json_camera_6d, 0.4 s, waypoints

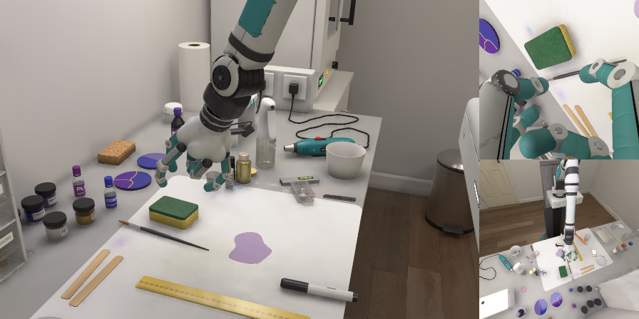R -106 35 941, -41 69 60, -31 51 -80, 52, tips 0 -33 147, 46 -15 147, -13 -17 94, -29 39 147, -31 -10 147. Camera 576, 2 -91 -42
{"arm": {"position": [-0.106, 0.035, 0.941], "rotation": [0.858, 0.514, -0.006, -0.310, 0.508, -0.804], "gripper": 0.052, "thumb": [0.000, -0.033, 0.147], "index": [0.046, -0.015, 0.147], "middle": [-0.013, -0.017, 0.094], "ring": [-0.029, 0.039, 0.147], "little": [-0.031, -0.010, 0.147]}}

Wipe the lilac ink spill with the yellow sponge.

{"arm": {"position": [-0.100, 0.048, 0.977], "rotation": [0.870, 0.323, 0.371, 0.031, 0.717, -0.697], "gripper": 0.053, "thumb": [0.000, -0.033, 0.147], "index": [0.047, -0.015, 0.146], "middle": [-0.013, -0.017, 0.094], "ring": [-0.029, 0.039, 0.146], "little": [-0.031, -0.010, 0.146]}}
